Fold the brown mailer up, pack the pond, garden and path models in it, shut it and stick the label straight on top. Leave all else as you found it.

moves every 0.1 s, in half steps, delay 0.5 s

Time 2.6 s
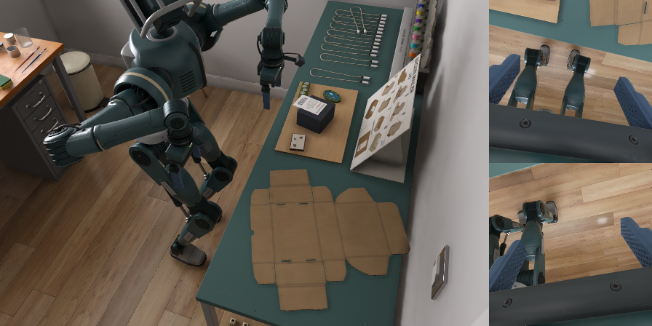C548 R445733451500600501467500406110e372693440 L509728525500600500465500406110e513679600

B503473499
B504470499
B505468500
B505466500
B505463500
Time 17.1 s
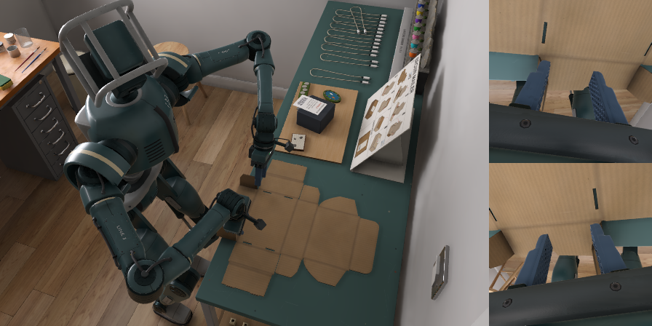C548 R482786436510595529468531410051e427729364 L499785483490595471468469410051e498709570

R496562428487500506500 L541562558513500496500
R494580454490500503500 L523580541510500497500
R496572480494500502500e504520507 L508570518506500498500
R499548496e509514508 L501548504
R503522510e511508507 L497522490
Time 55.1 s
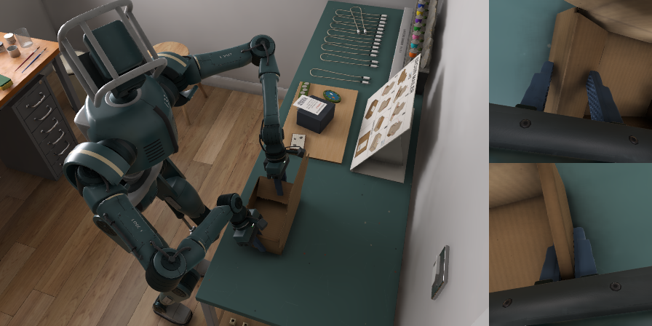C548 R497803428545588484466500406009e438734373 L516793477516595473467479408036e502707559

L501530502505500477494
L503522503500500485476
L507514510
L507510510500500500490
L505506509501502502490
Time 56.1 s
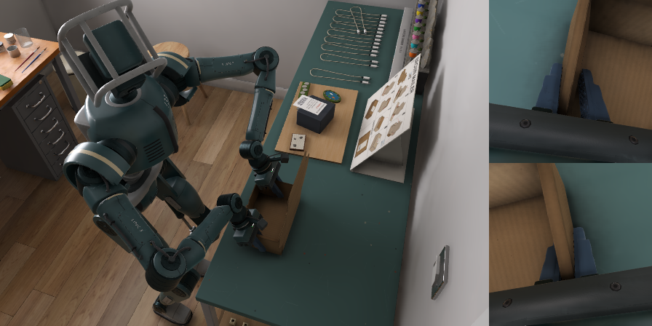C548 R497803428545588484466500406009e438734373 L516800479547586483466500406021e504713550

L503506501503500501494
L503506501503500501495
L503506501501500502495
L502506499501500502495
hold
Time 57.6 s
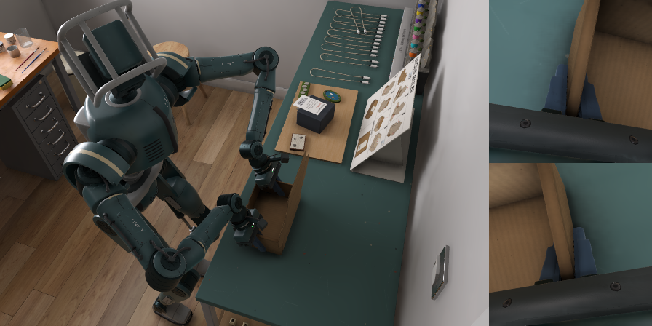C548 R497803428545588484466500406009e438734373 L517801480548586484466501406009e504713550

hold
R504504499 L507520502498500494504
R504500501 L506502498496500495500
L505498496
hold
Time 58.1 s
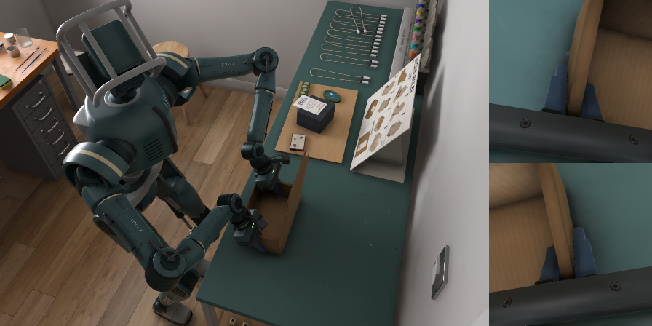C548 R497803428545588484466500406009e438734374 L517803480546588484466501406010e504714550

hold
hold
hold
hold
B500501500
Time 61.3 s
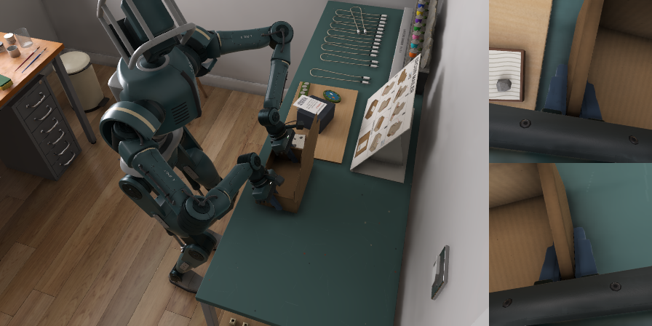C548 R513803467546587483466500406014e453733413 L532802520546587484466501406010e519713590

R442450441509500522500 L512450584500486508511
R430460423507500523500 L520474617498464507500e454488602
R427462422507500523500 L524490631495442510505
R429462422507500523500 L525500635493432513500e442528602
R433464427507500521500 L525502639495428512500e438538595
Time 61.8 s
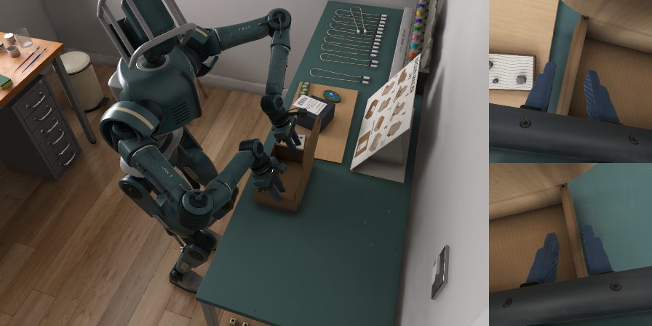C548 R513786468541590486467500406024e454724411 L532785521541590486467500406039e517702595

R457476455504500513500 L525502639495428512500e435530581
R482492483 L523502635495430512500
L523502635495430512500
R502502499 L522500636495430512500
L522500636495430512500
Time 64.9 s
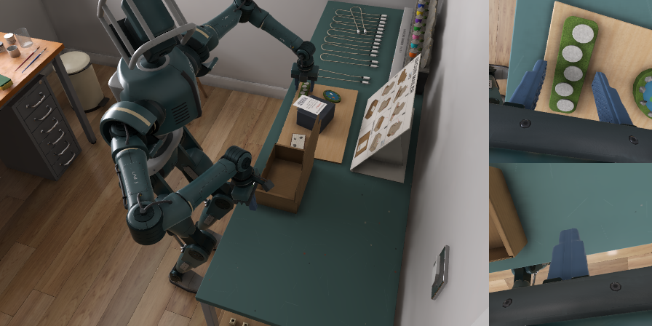C548 R490771444516598494467500406000e427714394 L548801621504599513596500472054e484714641

hold
L500500500500500500496
hold
L500500500500500500496
hold
L500500500500500500496
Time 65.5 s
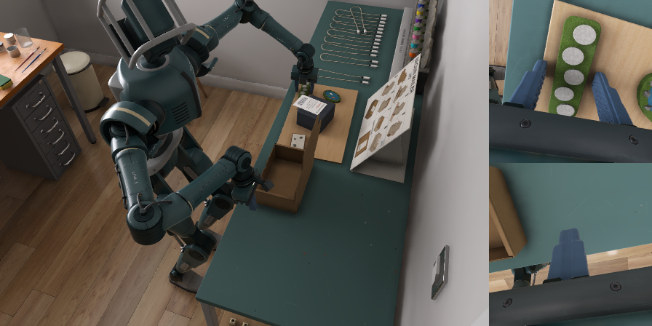C548 R490771444516598494467500406000e427714394 L548803621504599513596500472051e485714641

hold
L500500500500500500496
hold
L500500500500500500496
hold
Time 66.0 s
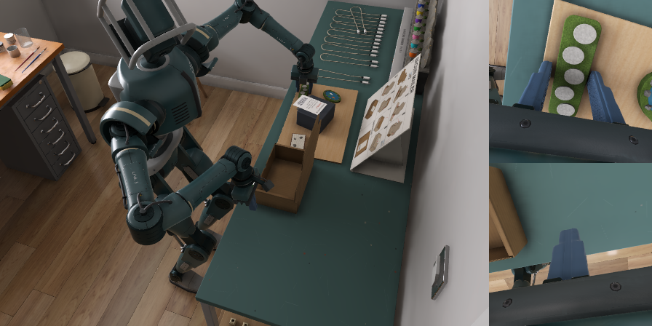C548 R490771444516598494467500406000e427714394 L548803621504599513596500472043e485714641

L500498500
L500486500
L500470500
L500448500
L500436500
L500454500
L500482500
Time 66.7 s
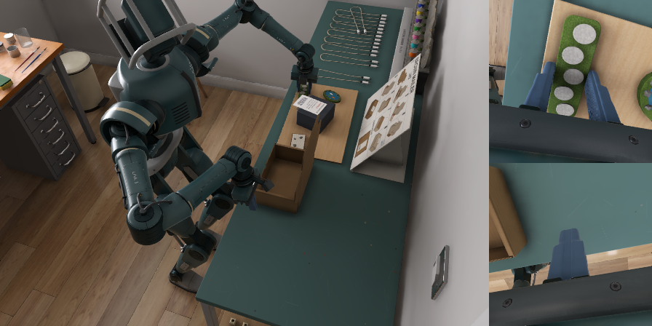C548 R490771444516598494467500406000e427714394 L548803621504599513596500472036e485714641

hold
hold
L498456486
L493416464500504500500
L487424424500522500500
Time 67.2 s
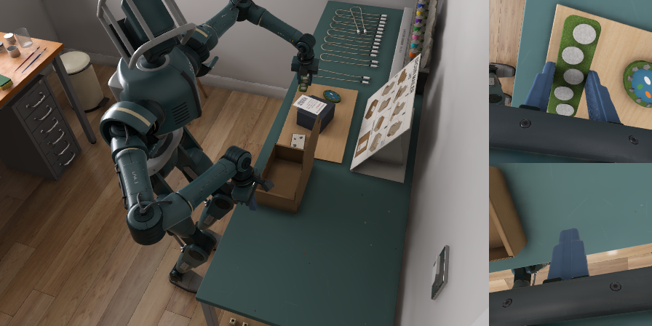C548 R490771444516598494467500406000e427714394 L548791621504599513596500472036e481713643

L479466391500544500500
L475492374501556502500
L475498372501556502500
L474500370498556501500
L474500370498556501500e557482455
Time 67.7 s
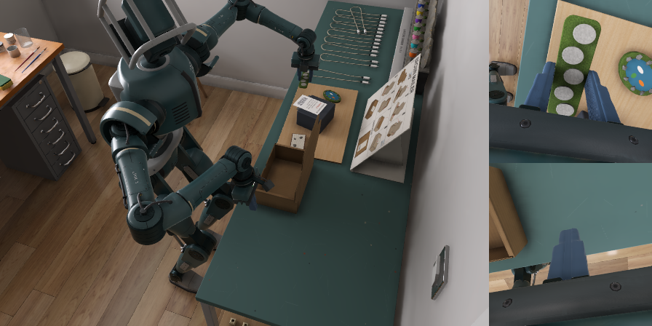C548 R490771444516598494467500406000e427714394 L547783618504599513596500471036e480712644

L473500372498558501500e562480445
L475500372500556500500e564482438
L473502372498556501500e563488432
L472500370498556501500e563490420
L472498370498556501500e559490414
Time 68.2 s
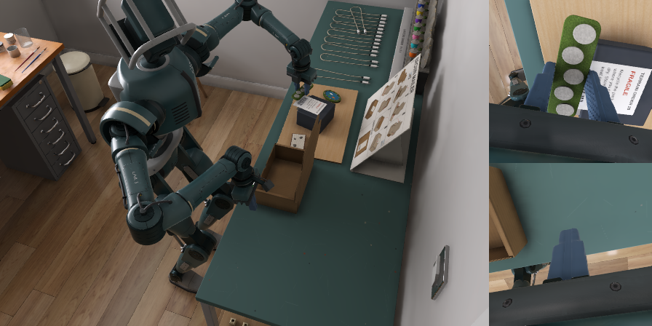C548 R490771444516598494467500406000e427714394 L541778587509599511573500432036e489710638

L472500370500556500500e556494405
L475500372500556500500e550496398
L473502372500558500500e542498395
L474514376498558501500e534506393
L475532386498552501500e525516400
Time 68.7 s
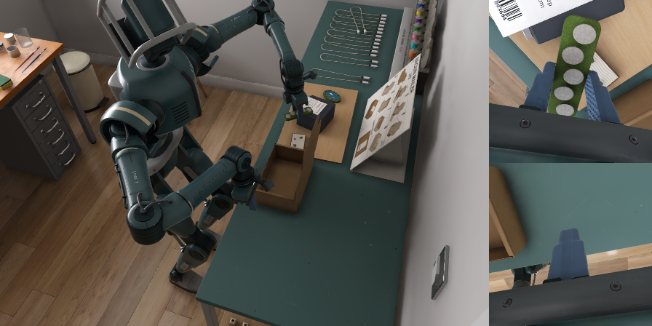C548 R490771444516598494467500406000e427714395 L534778554513599504531500405036e506706621

L484570423498532501500
L492600463
L497598490497502499500
L500572500
L501544502
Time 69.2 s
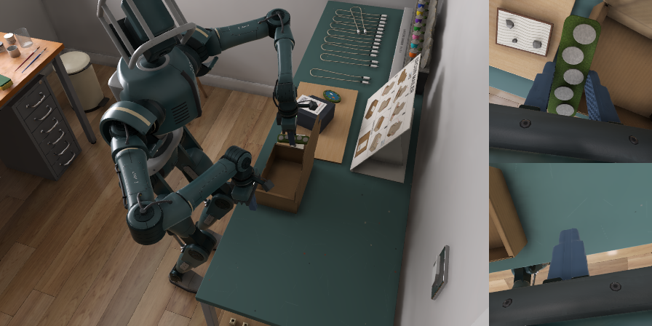C548 R490771444516598494467500406000e427714395 L527779521513599498479501402036e518705594

L501528502
L501518502
L501512502500500500510
hold
L500502500
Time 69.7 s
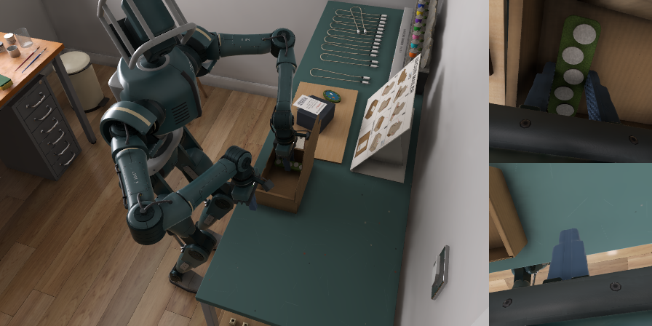C548 R490771444516598494467500406000e427714395 L525799510513599495465500406036e520717582

hold
hold
hold
L500484500
L500462500
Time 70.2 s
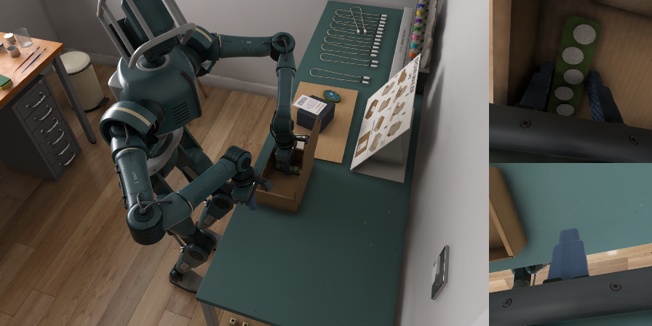C548 R490771444516598494467500406000e427714394 L525804510513599495465500406045e520719581

L502432499
L502410499500500500527
L503386501503498501500
L505376509503498501540e493428519
L520388538500496500540e486438550
L535414571500494500538
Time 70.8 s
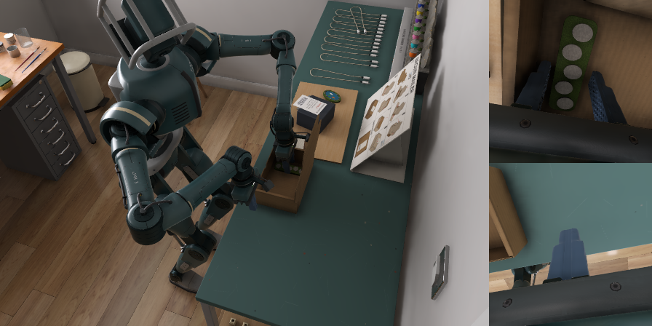C548 R490771444516598494467500406000e427714394 L525799510513599495465500406046e520717582

L551452602500492500500
L559484616500492500500
L564500623501492502500
L556502619503492501500
L524502589502492499500
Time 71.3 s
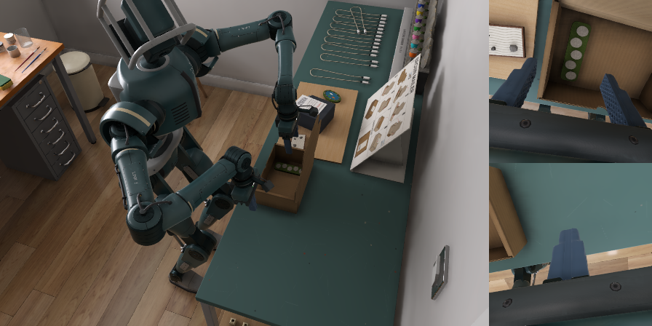C548 R490771444516598494467500406000e427714394 L527771515513599495467500406079e518702588

L488508550502492499500e474502544
L461542504500492500500e495506510
L452580473500492500500
L464614473500494500500
L486620488500496500500
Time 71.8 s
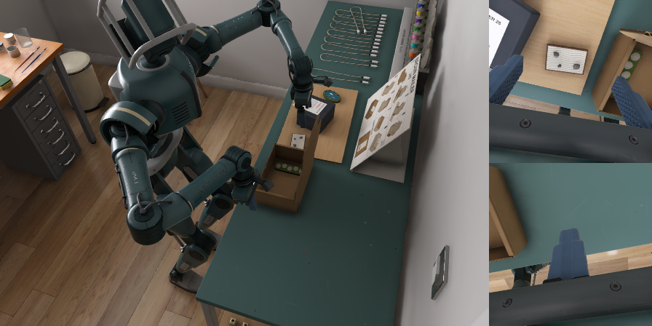C548 R490771444516598494467500406000e427714394 L542767544513599496474500403104e510703614

L497582499
L500532500
hold
hold
L500500500
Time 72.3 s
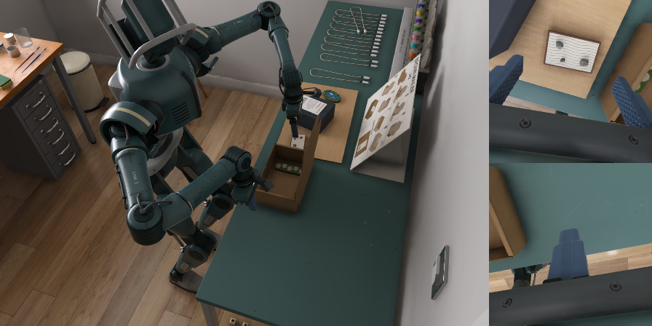C548 R490771444516598494467500406000e427714394 L533785544513599497480500402104e509708616

L500502500
L506520498
L511538496
L509546495
L503540497
L498530501
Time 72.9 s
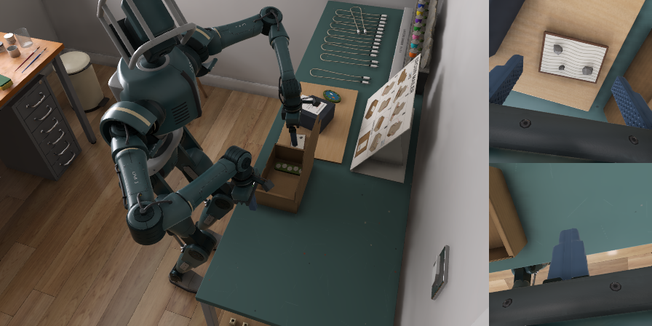C548 R490771444516598494467500406000e427714394 L533792544513599497481500402104e510712614

L498518501
L500508500e503496495
hold
hold
L500502500500502500496
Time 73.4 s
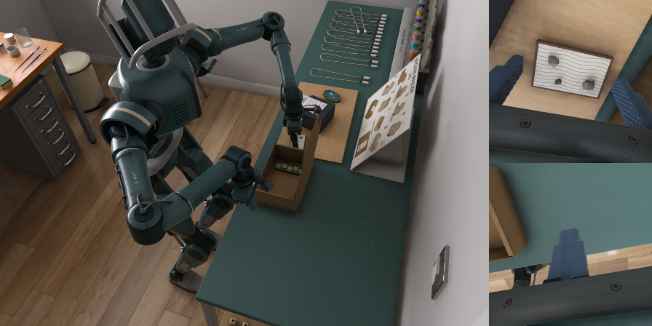C548 R490771444516598494467500406000e427714394 L535801543513599497481500402104e512716611

hold
L500500500500500500496
L500500500500500500496
L500500500500500500496
L500500500500500500496
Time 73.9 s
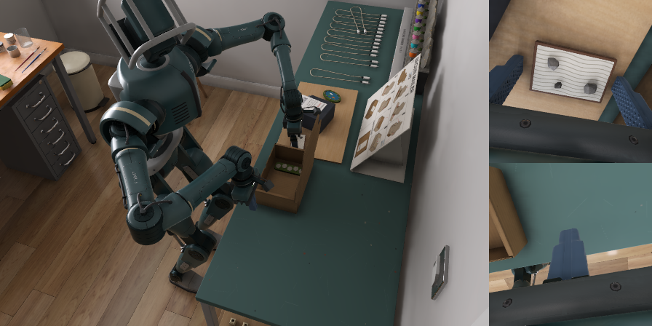C548 R490771444516598494467500406000e427714394 L535803543513599497481500402104e512716610

L500500500500500500496
L500500500500500500496
L500500500500500500496
L500500500500500500496
L500500500500500500496
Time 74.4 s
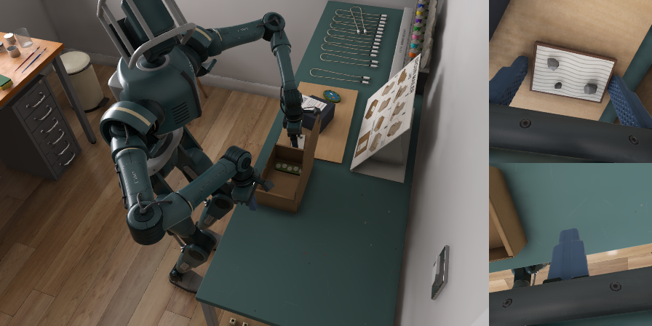C548 R490771444516598494467500406000e427714394 L535803543514599497480500402092e512716610

hold
L500498500
L500488500
L500472500
L500448500
L500434500
L500452500
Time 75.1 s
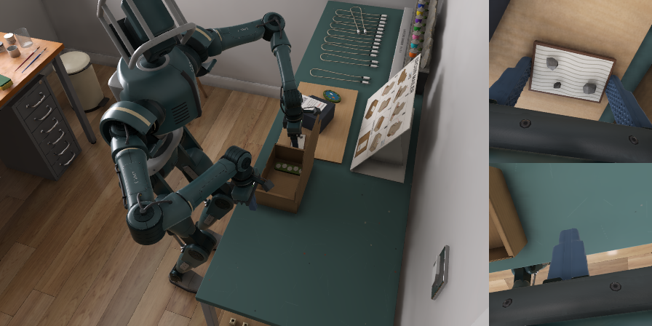C548 R490771444516598494467500406000e427714394 L535803543514599497480500402086e512716610

hold
hold
hold
hold
L497454484
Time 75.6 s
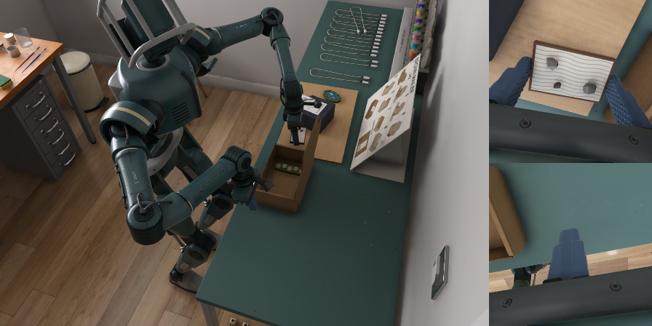C548 R490771444516598494467500406000e427714394 L535792543514599497480500402086e511712613

L494416462500502500500
L487424424500506500500
L481466393500508500500e538478406
L478492375500508500500
L476498371500508500500
L475500372500510500500
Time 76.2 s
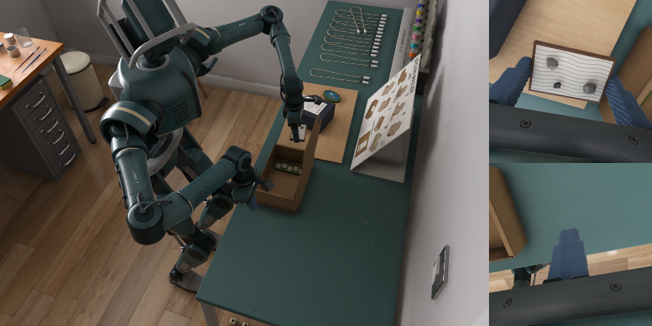C548 R490771444516598494467500406000e427714394 L535785541514599497480500402086e511710613

L475502372500510500500
L477512373497508499500
L479532385497508499500
L486570423497508499500
L492602463
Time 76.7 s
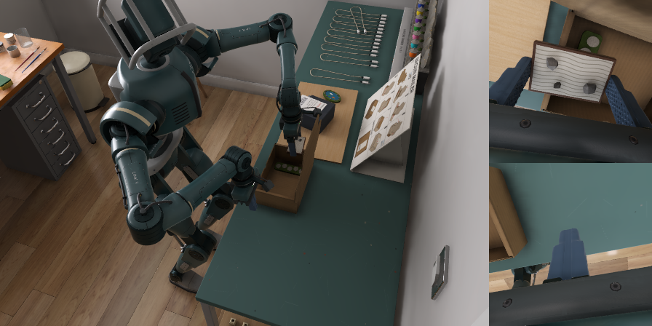C548 R490771444516598494467500406000e427714394 L529778513513599497473501404086e519706590

L500598492
L503574501e495536491
L503546503e497520497
L501530502500502500500e498510494
L501518502e499510496
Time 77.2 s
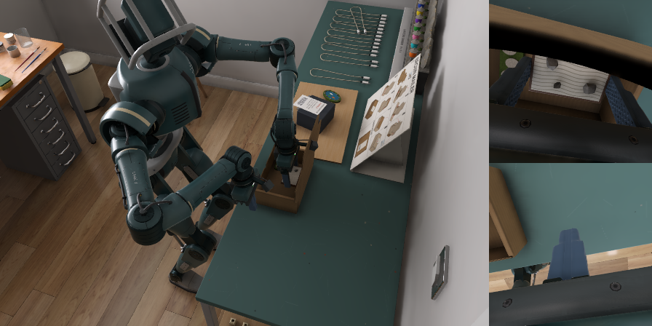C548 R490771444516598494467500406000e427714395 L524788486513599496466501406086e519712561

L501510502500500500510e499506498
hold
L500502500
hold
hold
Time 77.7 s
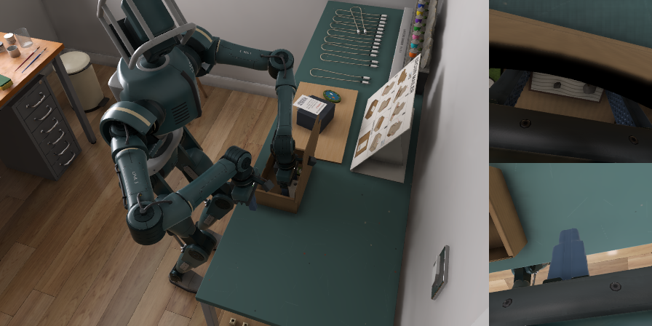C548 R490771444516598494467500406000e427714394 L524803485513599495465500406086e518721558

hold
L500484500
L500464500
L500434500
L501410502500500500504
L501384502
L503374510502498499507
